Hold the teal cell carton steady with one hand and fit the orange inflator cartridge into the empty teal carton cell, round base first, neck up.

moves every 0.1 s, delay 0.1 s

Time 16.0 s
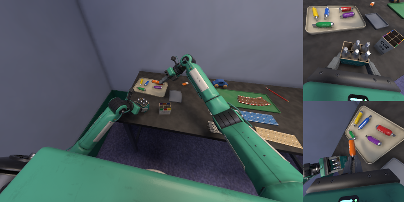C548 R514612392433574504563555555008e586601307 L485639359549568554574500433072e398645273

R491488491484510499500
R491490491484510498500
R491490490484509497500
R491491490484509497500
R490492490484510497500
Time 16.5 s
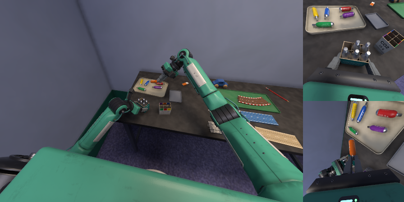C548 R510607388435576496572564528008e582597310 L485639359549568554574500433072e398645273

R490493490484510497500
R489493489485510497500
R490494489485510496500
R490494489485510496500
R489494489485509496500e485496504
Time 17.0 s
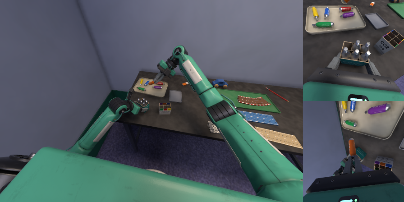C548 R504603383438577484578562492008e577594313 L485639359549568554574500432072e398645273

R489494489485510495500
R489494489485510494500
R489494489485510494500e491490505
R488493489485510494500e495487504
R489494488485510494500e498485505
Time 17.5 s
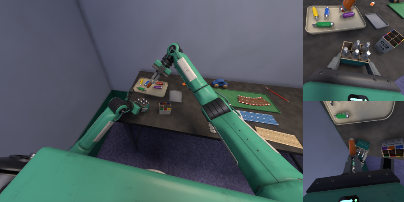C548 R498601378441577474579548462008e571591314 L485639359549568554574500432072e398645273

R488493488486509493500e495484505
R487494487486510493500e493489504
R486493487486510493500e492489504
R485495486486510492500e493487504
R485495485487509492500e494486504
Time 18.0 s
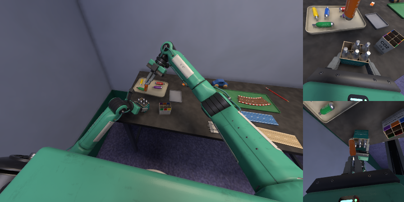C548 R491598372445576464575525438008e569585316 L485639359549568554574500433072e398645273

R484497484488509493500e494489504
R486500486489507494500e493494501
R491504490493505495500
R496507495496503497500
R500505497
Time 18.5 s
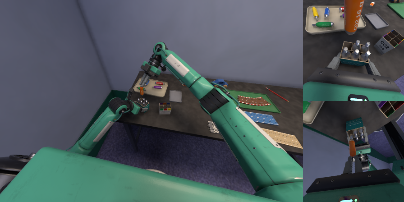C548 R484599366449575457567502426008e567581318 L485639359549568554574500433072e398645273

hold
hold
hold
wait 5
R500502499
R500507499
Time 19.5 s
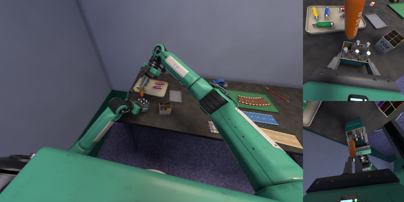C548 R483600365450574456566500425008e567582317 L485639359549568554574500433072e398645273

R499512499
R499516500501500501500
R499518499
R501519499
R501518499
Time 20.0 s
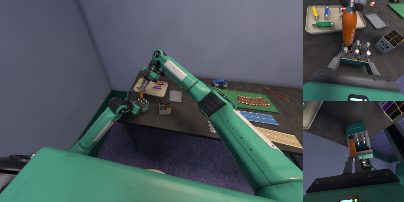C548 R483607366449574457566501425008e566585317 L485639359549568554574500432072e398645273

R501519499
R501518498
R501518498
R501517498
R500516499
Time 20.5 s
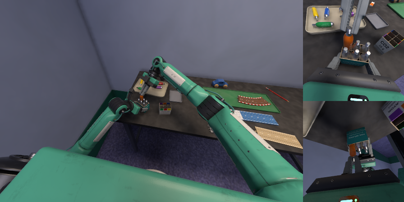C548 R483616366449574457566502425008e566589315 L485639359549568554574500432072e398645273

R501512499
R501509498
R501506498
R501504499
hold
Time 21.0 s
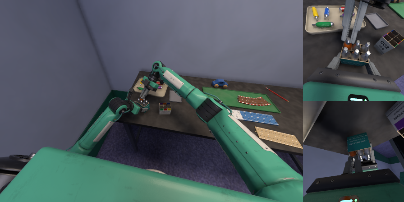C548 R483623366449574457566502425008e566592314 L485639359549568554574500432072e398645273

hold
hold
R501499499
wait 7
R501499499500500500510
R501499499500500500506
L501499499500500500500
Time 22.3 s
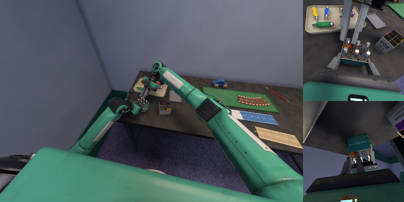C548 R483624366449574456566501425016e565592314 L485639359549568554574500432073e398645273

hold
hold
hold
R501495498 L500498499500500500526
R501490498
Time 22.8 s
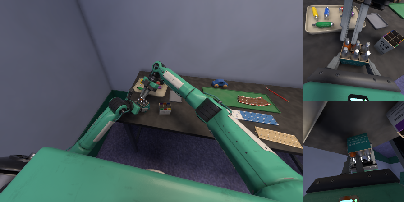C548 R483624366449574456566501425014e565592314 L485639359550568554574500432073e398645273

R503481499
R506474500 L500499498
R516471502 L498496495
R526473504 L495491491
R533476506 L489482485
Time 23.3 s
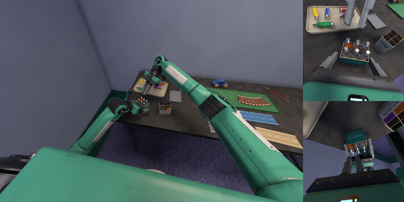C548 R487613367449574457566501425014e568588316 L484638358550568554574500432099e398645273

R533480506 L484472481
R525485504 L484462481
R516490503 L488457484
R508495501 L493464490
L497476494
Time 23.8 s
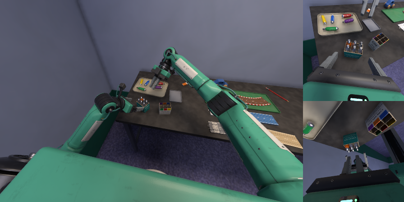C548 R499606370449574457566501425014e576583316 L477623350550568554574500433099e391641276

L499488497
hold
L500498499
hold
hold
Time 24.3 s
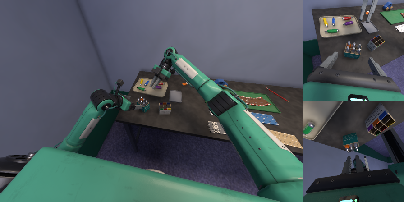C548 R500605370449574456566501425014e576583316 L476617349549568554574500432099e391639279

hold
hold
L501499499
hold
hold
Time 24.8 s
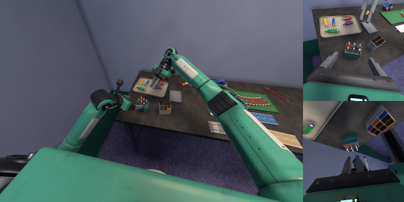C548 R499605370449574456566501425014e576583316 L476617349549568554574500432099e391639279

hold
hold
hold
hold
hold
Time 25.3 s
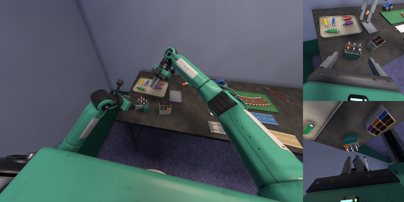C548 R499605370449574456566501425014e576583316 L476617349549568554574500432099e391639279

done
